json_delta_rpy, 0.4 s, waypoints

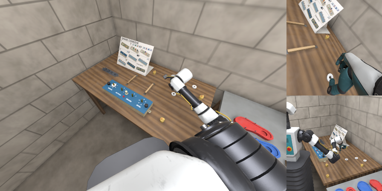R 447 -469 137, 0 0 -100, 88 -47 0, 30, tips 16 16 107, 16 79 108, 6 43 74, -10 40 66, -21 39 59. Base. Head -25 52. Camera 60 -38 704, 55 -26 -79, -42 -91 0

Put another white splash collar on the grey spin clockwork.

{"arm": {"position": {"x": -4.5, "y": -59.1, "z": -33.2}, "rotation": {"roll": -0.2, "pitch": 0.3, "yaw": -15.8}, "thumb": {"thumb_x": -0.1, "thumb_y": -0.1, "thumb_z": 0.0}, "index": {"index_x": 0.0, "index_y": 0.1, "index_z": 0.0}, "middle": {"middle_x": 0.0, "middle_y": 0.1, "middle_z": -0.3}, "ring": {"ring_x": 0.0, "ring_y": 0.1, "ring_z": 0.0}, "little": {"little_x": -0.2, "little_y": 0.4, "little_z": -0.4}}, "base": {"forward": -0.2, "left": -0.1, "turn_left": 0.0}, "head": {"pan": 1.1, "tilt": -0.8}}
